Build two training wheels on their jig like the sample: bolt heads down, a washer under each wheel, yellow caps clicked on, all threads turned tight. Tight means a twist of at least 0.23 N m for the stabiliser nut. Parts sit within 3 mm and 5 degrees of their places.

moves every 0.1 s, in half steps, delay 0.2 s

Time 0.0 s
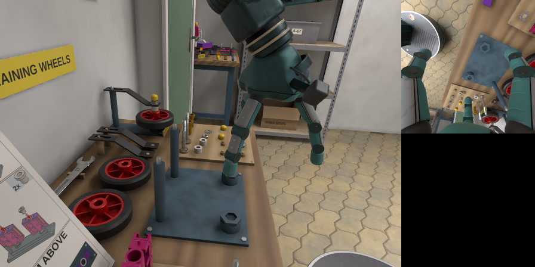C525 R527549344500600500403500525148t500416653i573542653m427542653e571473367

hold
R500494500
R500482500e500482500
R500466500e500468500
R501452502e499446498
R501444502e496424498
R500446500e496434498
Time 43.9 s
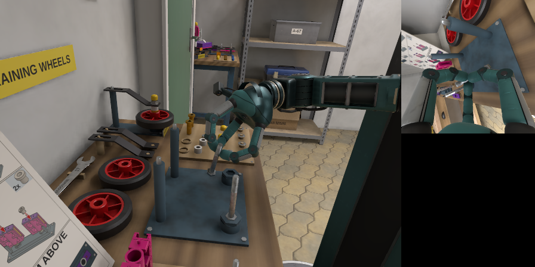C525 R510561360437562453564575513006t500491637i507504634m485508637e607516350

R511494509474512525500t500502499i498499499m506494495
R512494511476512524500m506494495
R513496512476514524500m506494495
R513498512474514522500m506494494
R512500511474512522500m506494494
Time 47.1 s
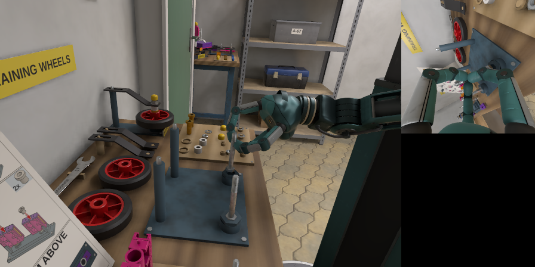C525 R519560367416547474554570454005t500491637i507504634m486508636e621510340

Rm505494496
Rm505494496
Rm505494496
R500504500502502499500m505494496
R501508502502504496500m505494496
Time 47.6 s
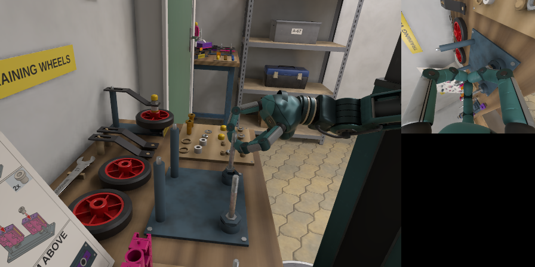C525 R519560367416547474554570454005t500491637i507504634m486508636e620510339

R503508500m505494496
Rm505494496
R500502500m505494496
Rm505494496
Rm505494496
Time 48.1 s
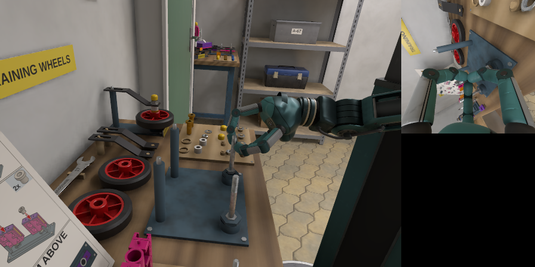C525 R519561367416549476554570453005t500491637i507504634m486508637e622510340

Rm505494496
Rm505494496
Rm505494496
Rm505494496
Rm505494496
R500498497m505494496
Rm505494496
Rm505494496
R500502500m505494496
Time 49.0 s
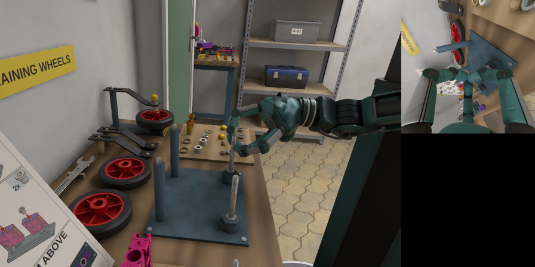C525 R519561367416549476554570453005t500491637i507504634m486508637e622510341

Rm505494496
R500504500m505494496
R500504500m505494496
Rm505494496
Rm505494496
